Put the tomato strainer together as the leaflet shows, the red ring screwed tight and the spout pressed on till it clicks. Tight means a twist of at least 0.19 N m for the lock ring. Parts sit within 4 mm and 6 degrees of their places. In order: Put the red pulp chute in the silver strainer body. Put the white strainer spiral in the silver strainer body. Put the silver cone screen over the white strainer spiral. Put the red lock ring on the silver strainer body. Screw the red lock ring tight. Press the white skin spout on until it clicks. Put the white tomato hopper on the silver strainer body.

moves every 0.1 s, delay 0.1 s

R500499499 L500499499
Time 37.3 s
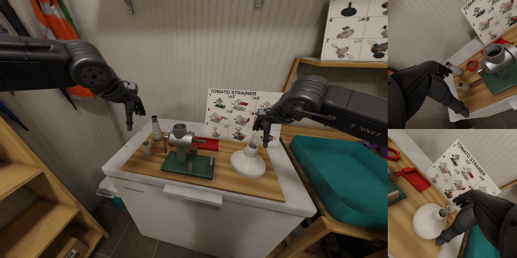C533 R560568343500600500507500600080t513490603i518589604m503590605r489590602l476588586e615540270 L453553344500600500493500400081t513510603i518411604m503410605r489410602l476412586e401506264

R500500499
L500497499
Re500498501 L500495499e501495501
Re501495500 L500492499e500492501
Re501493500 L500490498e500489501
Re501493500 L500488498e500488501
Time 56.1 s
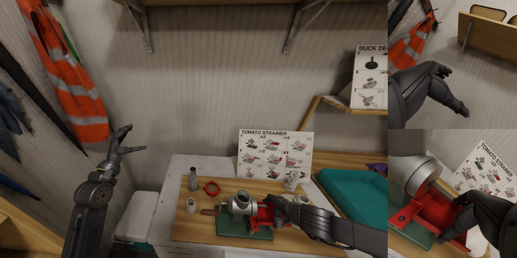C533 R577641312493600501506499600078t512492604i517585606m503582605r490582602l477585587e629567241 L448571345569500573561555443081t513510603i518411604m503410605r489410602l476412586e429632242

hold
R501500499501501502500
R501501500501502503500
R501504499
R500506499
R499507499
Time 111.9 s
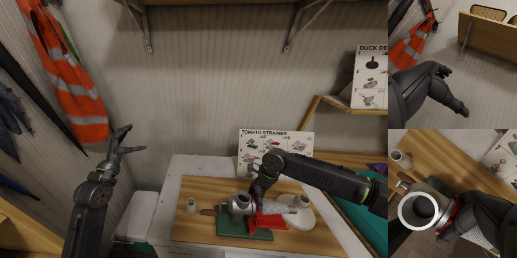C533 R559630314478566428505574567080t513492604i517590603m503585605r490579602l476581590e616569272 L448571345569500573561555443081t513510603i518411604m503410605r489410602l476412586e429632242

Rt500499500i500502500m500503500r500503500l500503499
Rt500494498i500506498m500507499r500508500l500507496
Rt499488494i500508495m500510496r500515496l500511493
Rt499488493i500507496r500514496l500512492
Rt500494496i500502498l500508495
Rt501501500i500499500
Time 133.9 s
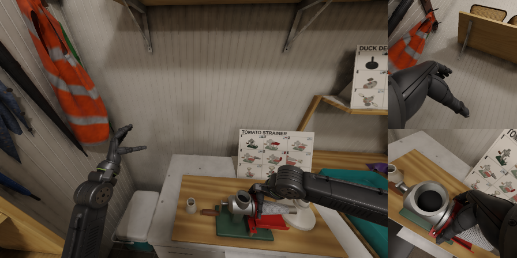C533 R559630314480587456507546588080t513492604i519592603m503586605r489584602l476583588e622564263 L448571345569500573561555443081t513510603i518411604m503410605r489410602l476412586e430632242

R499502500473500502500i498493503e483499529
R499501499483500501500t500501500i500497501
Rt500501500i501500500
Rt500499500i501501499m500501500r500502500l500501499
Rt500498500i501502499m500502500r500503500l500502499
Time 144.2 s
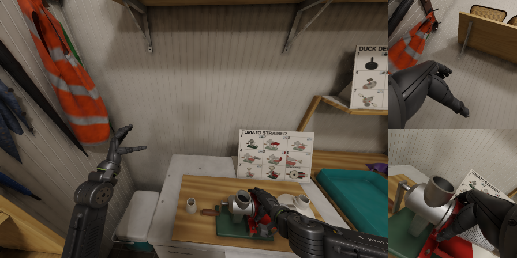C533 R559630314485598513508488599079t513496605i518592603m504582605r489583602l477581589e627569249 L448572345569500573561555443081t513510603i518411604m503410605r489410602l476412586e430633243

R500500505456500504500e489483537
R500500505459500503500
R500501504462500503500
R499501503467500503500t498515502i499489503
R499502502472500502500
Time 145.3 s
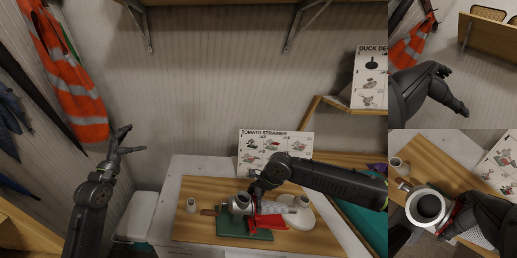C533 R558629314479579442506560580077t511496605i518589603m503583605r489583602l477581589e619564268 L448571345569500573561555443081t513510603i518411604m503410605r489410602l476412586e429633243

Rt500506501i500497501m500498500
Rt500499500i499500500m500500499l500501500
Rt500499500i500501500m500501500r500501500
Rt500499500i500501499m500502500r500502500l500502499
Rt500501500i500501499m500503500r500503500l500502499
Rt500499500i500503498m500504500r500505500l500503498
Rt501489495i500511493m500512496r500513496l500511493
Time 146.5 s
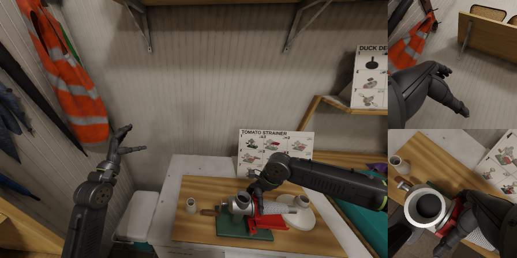C533 R558630314479578441506561579080t512476596i518604595m503600599r489600596l476597578e619564268 L448571345569500573561555443081t513510603i518411604m503410605r489410602l476412586e429632242

Rt500501501
hold
R500496502
R501491505
R503486509e499491503
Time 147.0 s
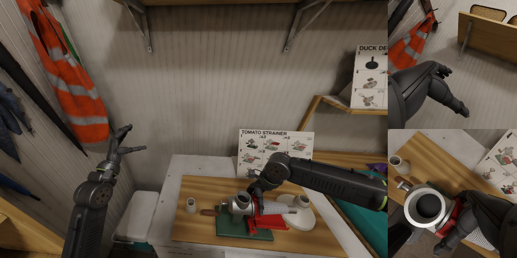C533 R558629314479578441506561579080t512478597i518600597m503601599r489601596l476597578e618564269 L448571345569500573561555443081t513510603i518411604m503410605r489410602l476412586e429633242

R504483511e497486506
R505480513502497499500e497482507
R505477514504494498500e496480506
R502474512509489497500e497481504
R497472507513483495500t500501501i500499501m500498501r500498501l500499501e499480500
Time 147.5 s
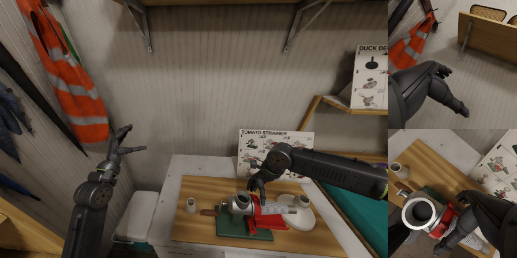C533 R561621320482580442504559581080t512478597i518600597m503601599r489601596l476597578e617557271 L448572345569500573561555443081t513510603i518411604m503410605r489410602l476412586e429632242

R487471498516477494500t500505502i500495503m500495503r500495503l500496504e499481500 Le499501502
R476471490518473494500t500505502i500495503m500494503r500494504e498483500
R463473481518471494500t500504502i500495503m500495503r500495503l500496504
R453479473519470494500t500503502i500495503m500495503r500494503l501495503
R447487471519470494500t500507504m500496503r500494503l501493505
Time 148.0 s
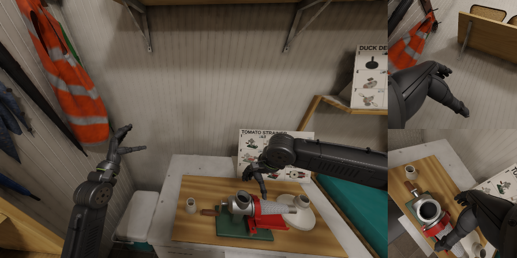C533 R552609318508593464475537589080t512483600i518595601m503595603r489595600l476593583e616549271 L448571345569500573561555443081t513510603i518411604m503410605r489410602l476412586e429632242

R445497473520471493500t500508504i500494503m500495502r500495502
R445506477521472493500t500509503m500494501r500495501l500497502e469493534
R446514481522473492500t500504501i500495502m500495500r500495500l500497502e459489540
R448520484523474491500t500502500i500493501m500494500r500495500e446487544
R449525486523475491500t500501500i500497501m500494500r500495500e436491544
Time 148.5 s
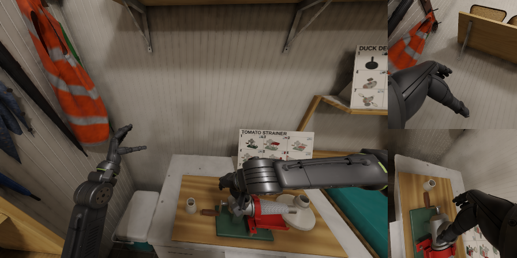C533 R529611309529596504440515579080t512493604i518587605m503586605r489586602l477586587e601545287 L448572345569500573561555443081t513510603i518411604m503410605r489410602l476412586e429632242

R450529489524475491500t500504501i500496501m500499501r500496500l500496502e424494542
R452533491524475491500t501509502i500496501m500499501e420504537
R454535494524475491500t500504500i500497500m500498500l500498501e421517530
R454539495524475491500t500505501m500498500e404509521
R459541500523477491500t500511501i500496501m500496500e391495509
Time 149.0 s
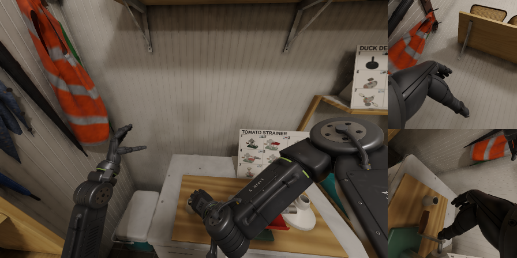C533 R507624307532581549415501553069t513500605i518580606m503582605r489581602l477582589e565546303 L448571345569500573561555443081t513510603i518411604m503410605r489410602l476412586e430632242

R466541505521479492500t500498500i500501500m500501500e386490494
R475537510516483494500t500502500i500499500m500499500e423505492
R484533513512487495500t500507500i500496500m500498500e474527500
R493528514508492497500t501513500i500494501m500496500e513542507
R501524514505496498500t500493499i500502499m500501500e525539508
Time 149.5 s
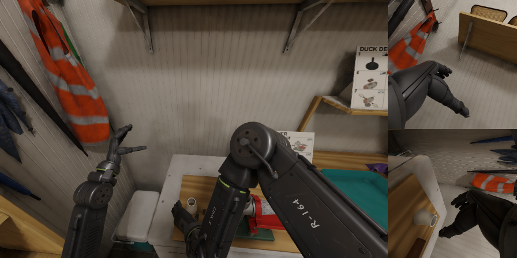C533 R495640312522561576404500527058t513508606i518577606m503579606r489581602l477582589e539552303 L449572345569500573561555443081t513510603i518411604m503410605r489410602l476412586e431633243

R503516511e520525505
R502508505501499500500e513513502
Re506505501
Ri500501500
hold
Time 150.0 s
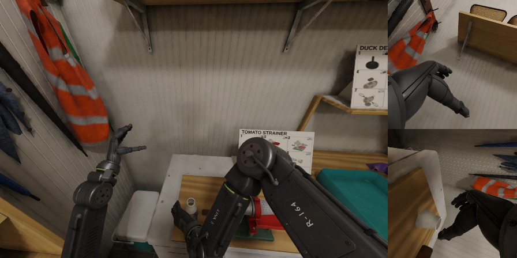C533 R494646315520558579403500525069t512499605i518580605m503581606r489581602l477582589e543559304 L448571345569500573561555443081t513510603i518411604m503410605r489410602l476412586e430632242

hold
hold
R502499499
R502499499
hold
hold
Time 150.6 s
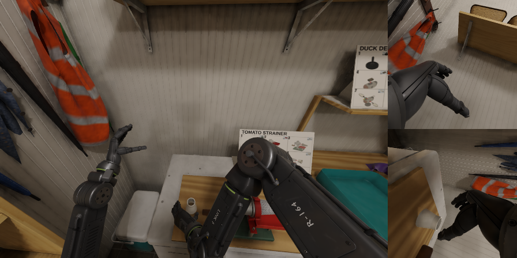C533 R494646315520559579403500525070t512498605i518581605m503581606r489581602l477582589e544559304 L448571345569500573561555443081t513510603i518411604m503410605r489410602l476412586e430632242

R503504505i500499500m500499500r500499500e510507501
R504510510t500501500i500498500r500496500l500496502e517516501
R506516516t500508501i500495501m500498500e523521501
R507518519t500503500i500496500m500496500r500496500l500497501e525522500
R506518518t500502500i500496500m500495500r500497500l500498501e524522499
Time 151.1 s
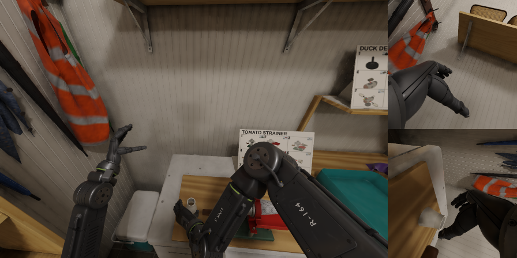C533 R496650320520559579403500525062t512503605i518576606m503579606r489577602l477578591e550565304 L448571345569500573561555443081t513510603i518411604m503410605r489410602l476412586e430632242

R505516516t500500499m500496500r500497500l500498501e521523497
R505514514t500501500e518519497
R505512512t500499500e515515497
R504510510t500506500i500496500m500498500e512513497
R503507507t500500499i500499500m500499500e510511497
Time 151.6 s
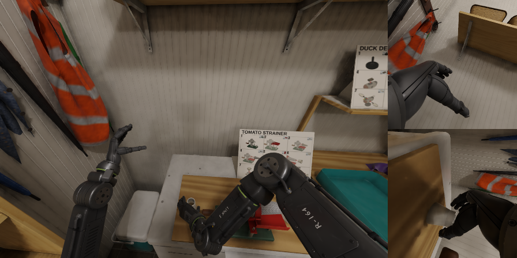C533 R497657327520558579403500525057t512504605i518574606m504574606r489574602l477576591e558573303 L448571345569500573561555443081t513510603i518411604m503410605r489410602l476412586e430632242

R502505504t500502500i500499500m500499500e507508498
Rt500499500i500502500m500501500
hold
hold
hold
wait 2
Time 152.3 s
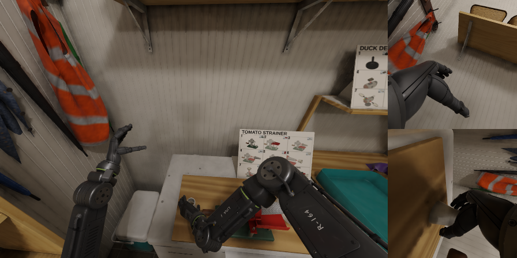C533 R498658328520559579403500525057t512505605i518574606m504574606r489574602l477576591e560575302 L448571345569500573561555443081t513510603i518411604m503410605r489410602l476412586e430632242

R500499498
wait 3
Rt500502500i500498500m500497500r500497500l500497500
Rt500507500i500493500m500492500r500492500l500492500
Rt500511500i500489500m500488500r500488500l500488500
Rt500510500i500489500m500488500r500489500l500490500
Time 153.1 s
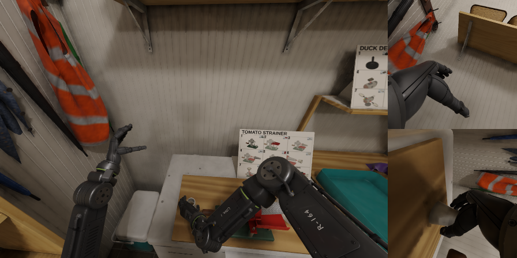C533 R498658328520559579403500525044t513511605i518568606m504567606r489567602l477567592e560575302 L448571345569500573561555443081t513510603i518411604m503410605r489410602l476412586e430632242

Rt500505500i500495500m500494500r500495500l500495500
Rt500502499m500499499r500495500l500496500
Rt501511498i500494499m500498499l500498500
Rt502520496i500490498m500496499
Rt502523495i500488498m500495499r500497499
Rt502524494i500486497m500493498r500496499l500499500
R500499499m500492498l500497500
R500495499i499486497
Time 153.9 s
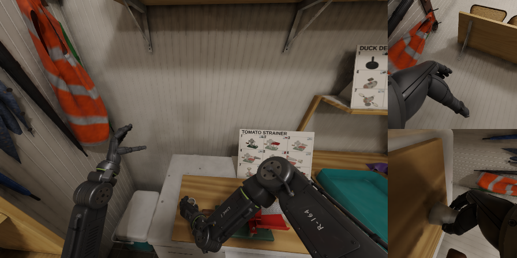C533 R498658328520559579403500525035t513515604i518563606m503562605r489560602l477560592e560575303 L448571345569500573561555443081t513510603i518411604m503410605r489410602l476412586e430632242

R500491499m500493498e508500499
R501486500e514501498
R501484500t501521495i500487498e517500498
R501482499t500520495m500494498e518502497
R501482499i500488498e518501497
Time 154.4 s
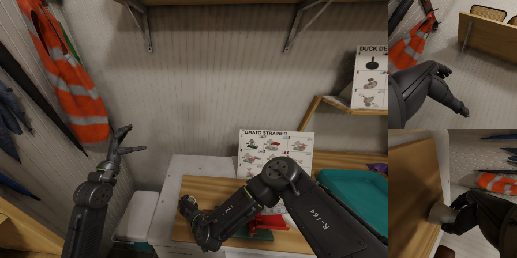C533 R497653328520559578403500525034t513515605i518563606m503561605r489559602l477557592e565575302 L448571345569500573561555443081t513510603i518411604m503410605r489410602l476412586e430632242

R501487499t500518496m501495499e513502497
Rt500517497i500489498r501498499
Ri500490498
Rt499516497
Rt499516497i499491498m500496499r500499500
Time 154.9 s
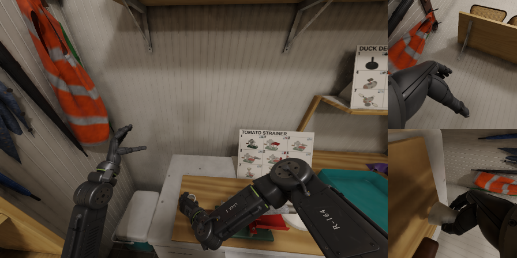C533 R497650328520559578403500525035t513514605i518563606m504561605r490559602l477557592e568576301 L448572345569500573561555443081t513510603i518411604m503410605r489410602l476412586e429632242

R501498500
R505493503498500497500t500515497e507494500
R510486506495499494500t501517497e514486500
R516480509492498490500t501517496e523482498
R523476511489498489500t501518496i500490498e524471498
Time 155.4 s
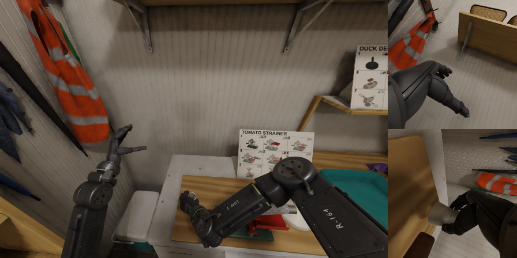C533 R500647330522561576403506524035t512514605i517563605m504561605r490560602l477557592e573572301 L448572345569500573561555443081t513510603i518411604m503410605r489410602l476412586e430633242

R532472513486499487500m500495499e523454498
R542468514483501485500t501519496i500489498r500498499e522443495 Le500498499
R552465514479503484500t501520496e525441490
R560464513476505483500m500494498e528445484
R565464512475507484500r500498500e530456480
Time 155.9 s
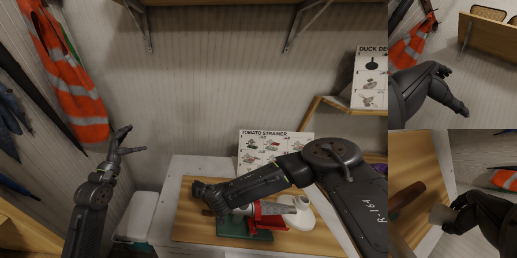C533 R518635335537571560407532519035t513515605i518563606m504561606r489560602l477557592e585550298 L448572345569500573561555443081t513510603i518411604m503410605r489410602l476412586e430633242

R567465510474508484500e530471479
R568468507475508485500t501518496m500495499e527480480
R570471504476506485500
R571474500478503485500
R572476496480500485500
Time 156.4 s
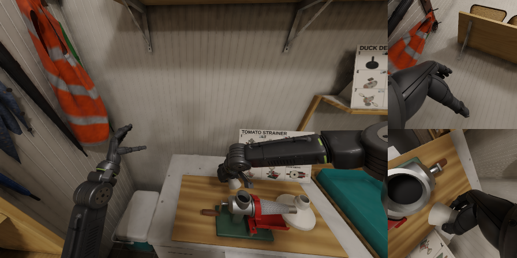C533 R548620338559576528420559511035t513515605i518563606m503561606r489560602l477557592e597539288 L448571345569500573561555443081t513510603i518411604m503410605r489410602l476412586e429632242

R573480490483497485500e522492480
R574483486486494486500e524493477
R575486481489491487500e528496472
R574489477491488488500e531499467
R574492473492485489500t500517496i500490498e534502460
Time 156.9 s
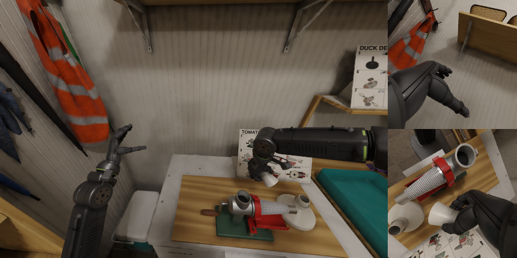C533 R581612333572568518433574489035t513515605i518563606m503561606r489560602l477557592e609537276 L448571345569500573561555443081t513510603i518411604m503410605r489410602l476412586e429632242

R573494469494482490500e535505453
R572497465495479491500e536511445
R569501462495476490500t501518496i500489498
R561509459494473488500t501520496
R547517459492471485500
